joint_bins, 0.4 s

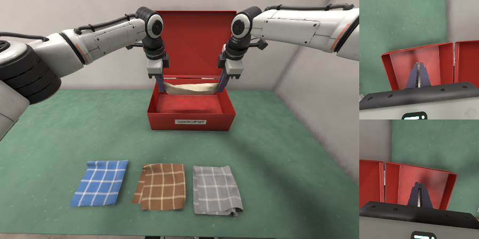R joints 110 23 -111 64 101 -75 -50, 651 -183 967, 28 -1 -96, -96 2 -28, 7. L joints 99 10 -90 53 85 -85 -48, 656 83 966, 27 -1 -96, 96 -1 27, 7. Torso joints 308. Base. Head 0 46. Camera 151 0 1279, 70 0 -72, 0 -100 0

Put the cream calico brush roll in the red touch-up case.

120 126 125 124 124 138 127 10 121 125 126 122 122 137 126 12 128 128 128 128 128 128
